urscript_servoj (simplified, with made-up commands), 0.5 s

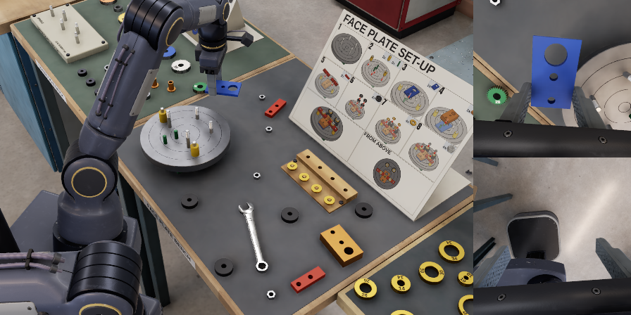R joints -5 8 16 86 -21 94 21, 398 -198 310, 0 0 -100, 0 -100 0, 110. L joints 30 20 -62 86 18 64 -82, 151 649 120, 0 1 -100, 17 -99 -1, 51. Torso joints 507. Base. Camera 650 -456 1046, -26 66 -70, 93 36 -1
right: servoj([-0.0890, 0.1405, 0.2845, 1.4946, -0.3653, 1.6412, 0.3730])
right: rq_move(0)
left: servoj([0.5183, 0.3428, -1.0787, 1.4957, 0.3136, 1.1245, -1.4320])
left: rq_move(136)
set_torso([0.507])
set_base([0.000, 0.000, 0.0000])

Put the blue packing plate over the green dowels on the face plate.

right: servoj([-0.0886, 0.1420, 0.2842, 1.4932, -0.3647, 1.6409, 0.3722])
left: servoj([0.2294, -0.2761, -0.8826, 1.8511, -0.3891, 1.1679, -0.3770])
left: rq_move(159)
set_base([0.000, 0.000, -0.0005])
